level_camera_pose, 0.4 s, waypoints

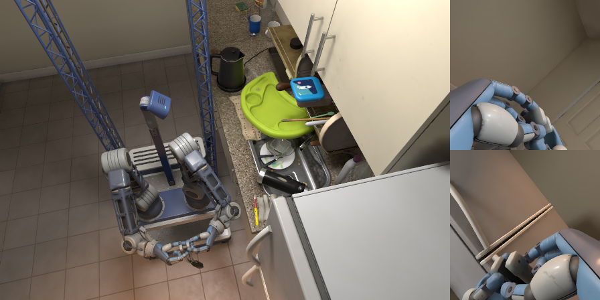R -164 1157 320, 95 -9 31, 29 -17 -94, 13, tips 12 21 104, 13 57 106, 6 36 62, -9 34 55. L -147 1148 332, -95 -18 -24, -25 3 97, 1, tips 13 -30 106, 22 -56 106, 5 -32 88, -9 -32 89. Camera 2238, -1 84 55, 100 1 0
R459789330595491531529483406013t500500500i500500500m500500500r500500500 L463787333405482476475503597001t500500500i500500500m500500500r500500500

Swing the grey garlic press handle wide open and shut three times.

R452791328595492529526478406014t500500499 L463787333405482476475506597000t504478492i495518494m499500500
